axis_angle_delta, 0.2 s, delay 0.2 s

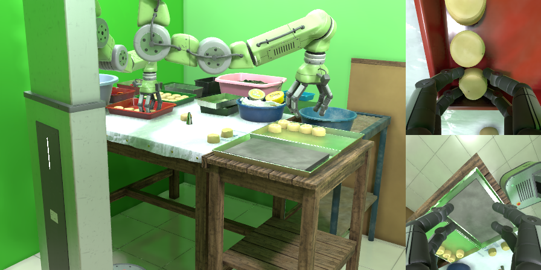R 440 -451 195, 6 12 -99, -88 47 0, 62, tips 18 -39 147, 18 39 146, -18 39 146, -18 -39 146. L 501 404 22, 0 0 -100, 96 28 0, 29, tips 18 22 147, 18 -22 147, -18 -23 147, -18 23 147. Base. Camera -756 -1250 530, 66 69 -28, 72 -69 1

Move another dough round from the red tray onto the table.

right position: 0.0 0.0 0.0; gripper: 6.2; thumb: 0.0 0.0 0.0; index: 0.0 0.0 0.0; middle: 0.0 0.0 0.0; ring: 0.0 0.0 0.0
left position: 0.0 0.0 1.6; gripper: 2.6; thumb: 0.0 -0.1 0.0; index: 0.0 0.2 0.0; middle: 0.0 0.2 0.0; ring: 0.0 -0.1 0.0
base: 0.0 0.0 0.0
